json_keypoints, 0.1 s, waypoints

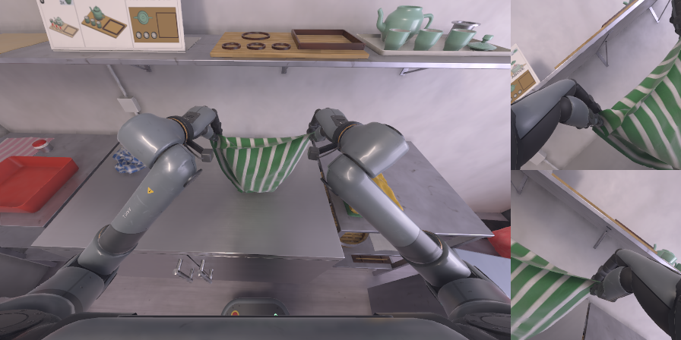R 531 -165 380, 50 8 -86, 86 2 51, 0, tips 14 43 123, 24 49 125, 6 52 126, -13 47 121. L 533 114 380, 47 -12 -88, -84 24 -48, 0, tips 16 -39 125, 24 -54 126, 6 -53 126, -13 -48 121. Base. Head 0 49. Camera 128 -1 684, 66 0 -75, 0 -100 0
{"right": {"points": [470.9, -175.2, 482.9, 522.7, -165.4, 374.7, 540.0, -164.9, 384.8], "thumb": [14.2, 42.5, 123.4], "index": [23.7, 49.4, 124.6], "middle": [5.6, 52.2, 126.3], "ring": [-12.6, 47.3, 120.5]}, "left": {"points": [476.7, 128.1, 485.6, 524.2, 116.5, 375.6, 541.0, 111.7, 385.2], "thumb": [15.7, -39.0, 125.3], "index": [24.1, -54.0, 125.9], "middle": [5.6, -53.3, 126.5], "ring": [-12.6, -47.9, 121.3]}, "base": [0.0, 0.0, 0.000], "head": [0.000, 0.849]}

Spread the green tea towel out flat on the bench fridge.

{"right": {"points": [463.5, -166.3, 501.5, 515.9, -156.6, 393.5, 532.9, -154.7, 403.8], "thumb": [22.3, 77.0, 104.7], "index": [21.9, 27.9, 113.4], "middle": [5.6, 39.0, 119.2], "ring": [-13.1, 47.0, 120.4]}, "left": {"points": [477.0, 133.5, 503.3, 523.9, 121.8, 393.0, 540.8, 116.9, 402.5], "thumb": [21.9, -81.1, 104.4], "index": [22.0, -30.3, 114.7], "middle": [5.6, -38.6, 118.7], "ring": [-12.2, -48.5, 121.2]}, "head": [-0.002, 0.849]}
